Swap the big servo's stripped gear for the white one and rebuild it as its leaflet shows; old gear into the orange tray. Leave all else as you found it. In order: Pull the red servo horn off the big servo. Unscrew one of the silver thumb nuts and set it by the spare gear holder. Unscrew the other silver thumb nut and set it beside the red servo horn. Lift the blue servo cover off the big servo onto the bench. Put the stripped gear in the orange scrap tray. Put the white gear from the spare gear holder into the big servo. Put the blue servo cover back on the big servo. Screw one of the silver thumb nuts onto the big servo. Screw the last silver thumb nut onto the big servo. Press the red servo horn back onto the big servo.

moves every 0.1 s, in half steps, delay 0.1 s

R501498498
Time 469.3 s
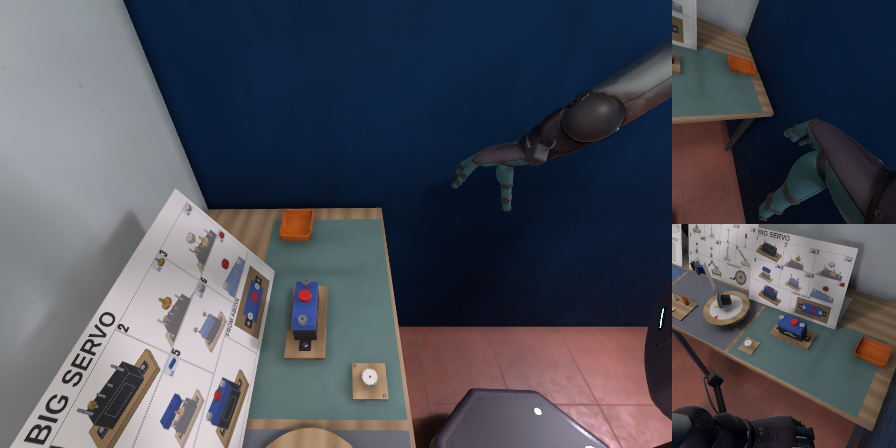C543 R577606385500600500433500574096t515488623i521606624m504606625r487607622l472604602e648484348

B505502506
B517507521
B532514539
B541519550
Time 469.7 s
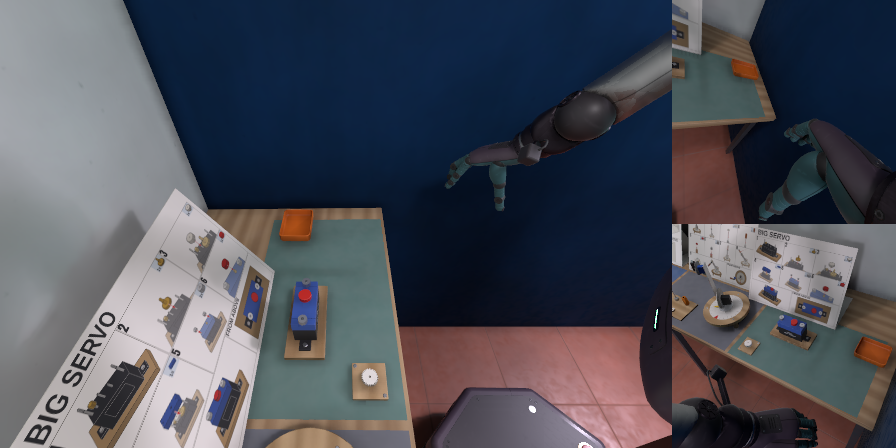C543 R570605384500600500430500571096t515488623i521606624m504606625r487607622l472604602e644484350

B542520551
B533516541
B518508523
hold
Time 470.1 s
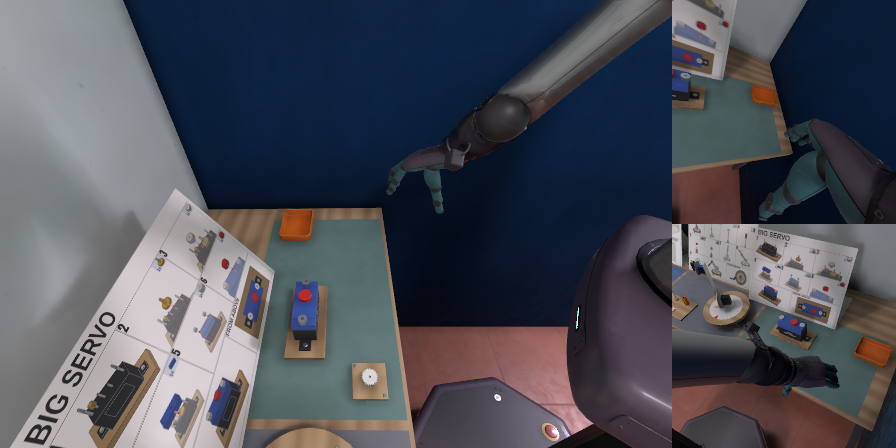C543 R538606382501600500421501561096t515488623i521606624m504606625r487607622l472604602e616484358

hold
hold
hold
hold
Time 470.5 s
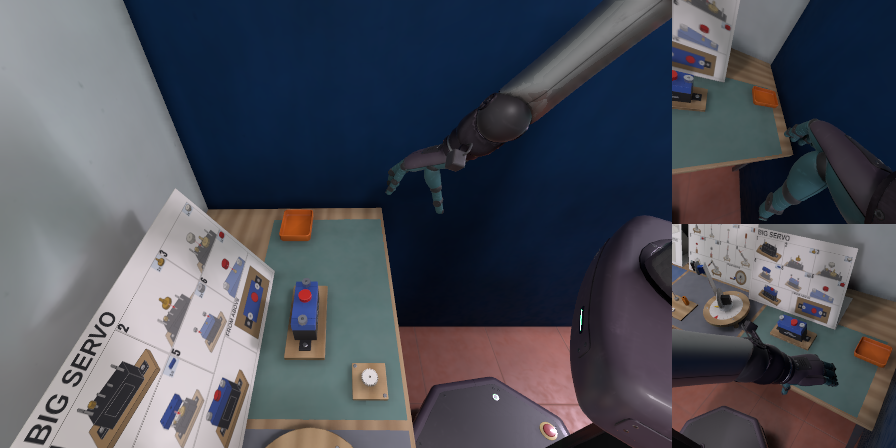C543 R539606382500600500421500561096t515488623i521606624m504606625r487607622l472604602e615484358

hold
hold
hold
Rm500497500
Ri498500500m500480498r500487501l500497502
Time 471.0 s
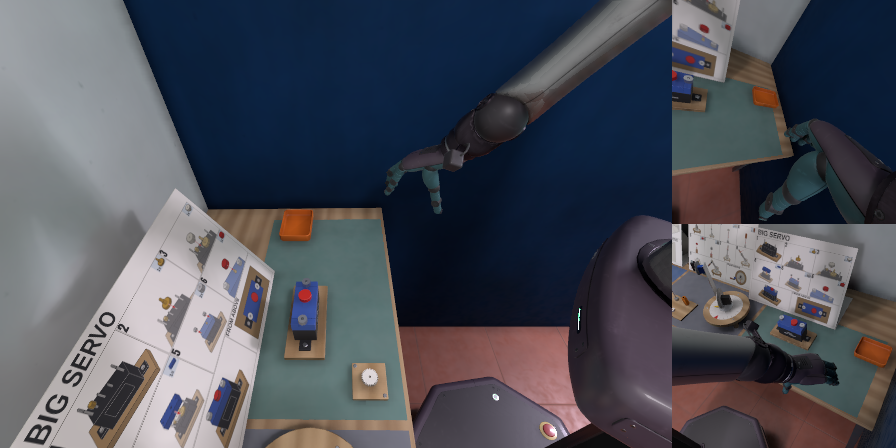C543 R539606382500600500421500561096t515488623i521606624m504606625r487607622l472604602e615484358

Ri496500500m500453483r500460494l502476507
Ri495500500m502444459r502439468l506444494
Rm502460454r503449451l507439465
Ri498500500m502484467r502475452l504461454
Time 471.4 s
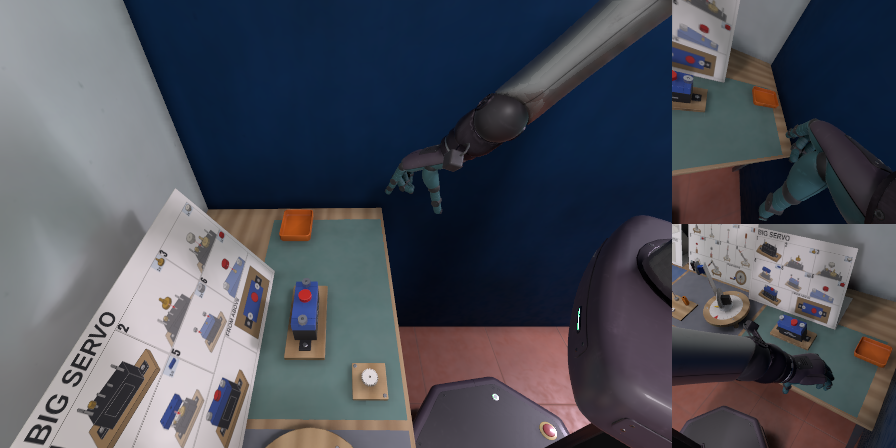C543 R539606382500600500421500561075t515488623i517605624m505551598r488553604l476562605e615484358

Rr501495473l502490464
Rm500499496l500500488
Rt500502501i500498501l501501495
R488498488501496503500t500512501i500489501m500500499
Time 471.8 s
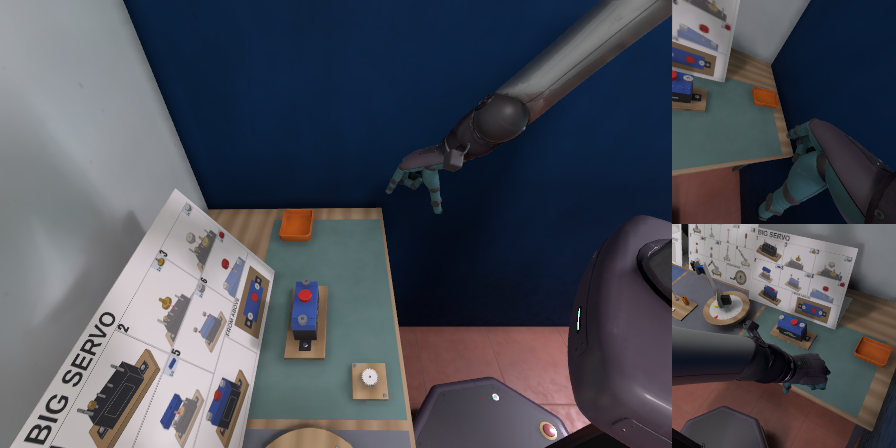C543 R539606382500600500421500561072t515488623i516605624m506543575r490540566l478538562e615484358

R470498474503490503500
R443500456505482504500t500513501i499487498
R421500440503474503500i499487489l500500499
R406500429501470503500t500503498i501485483
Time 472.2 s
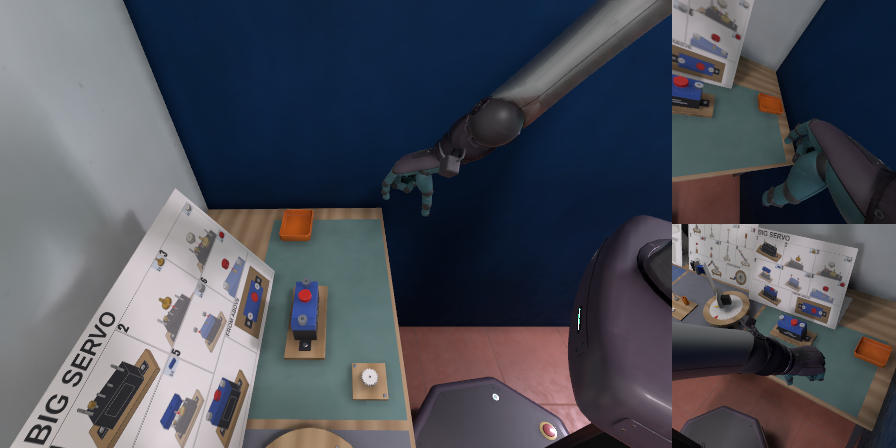C543 R533606377498600501417498556050t515502625i515590624m506544574r490540566l479539560e614485360

R400498424500466500500t500506493i501489485e420508518
R396498423500466500500t500510485i501491492e411506514
R395498420500466500500t500511483i500497498
R394498422499466502500t501510488i501495500
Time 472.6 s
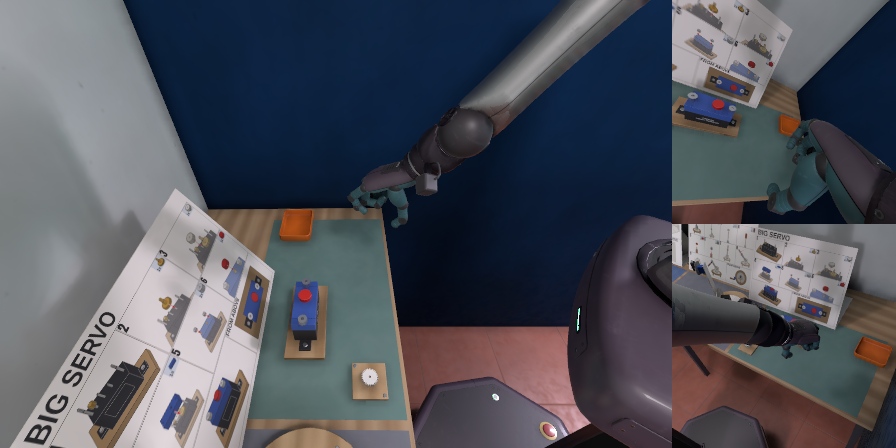C543 R516606365498600501408498539032t516512615i516574608m506544574r490540566l479539560e601487363

R395498420499466502500t501508495i500499500
R396502423500466500500t500501501i501496499m500500499r500500499
R397506421500464500500t500504499i500499500m501500500r500501500
R403524426500460500500m501500500r500500501
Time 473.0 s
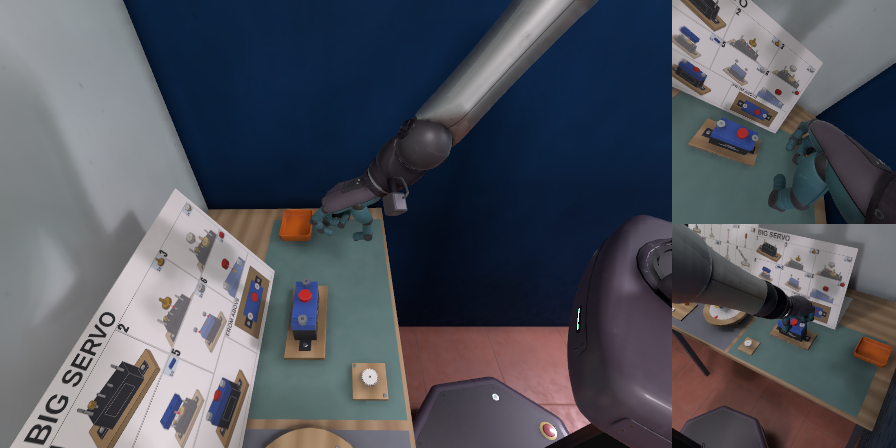C543 R498606352498600500402498520023t516519608i517571607m506544574r490540566l479539560e583487362

R412546432499458502500t500501498i500499500m500500501r500500501
R430574446499456502500t501504499i501494499m499500498r500500498l500501498
R450592463499460502500t500499500i500499500m499500500r500500499l501500500
R472590479502466501500t500501500i499501500l500500501
